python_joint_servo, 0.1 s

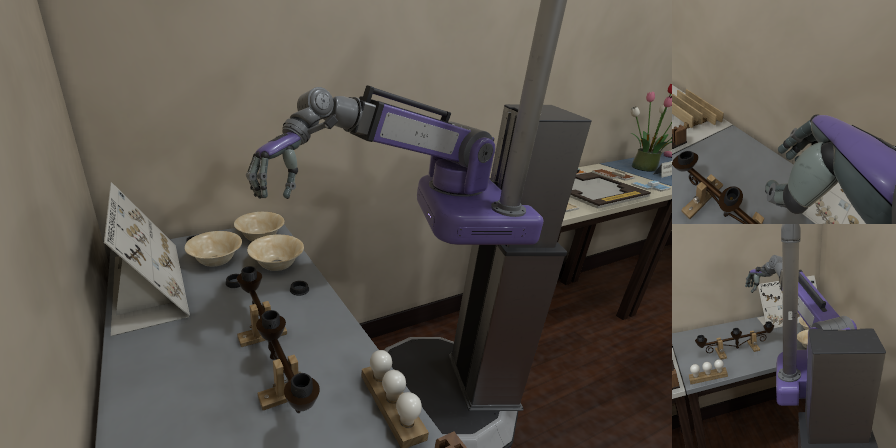R joints -27 108 17 23 -59 -4, 559 359 396, 0 38 -92, 82 52 22, 40, tips 15 19 122, 21 75 123, 4 75 123, -12 76 120, -28 77 107. Torso joints 703. Base. Camera 447 1177 726, -2 -90 -44, -100 2 1
arm.servo_j([-0.463, 1.877, 0.017, 0.394, -1.038, -0.073])
arm.gripper.move(0.040)
arm.move_thumb(0.015, 0.019, 0.122)
arm.move_index(0.021, 0.075, 0.123)
arm.move_middle(0.004, 0.075, 0.123)
arm.move_ring(-0.012, 0.076, 0.120)
arm.move_little(-0.028, 0.077, 0.107)
torso.move(0.703)
base.move(0.000, 0.000, 0.000)

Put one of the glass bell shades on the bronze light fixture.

arm.servo_j([-0.356, 1.841, 0.017, 0.466, -1.053, -0.247])
arm.gripper.move(0.041)
arm.move_thumb(0.015, 0.020, 0.122)
arm.move_ring(-0.012, 0.075, 0.120)
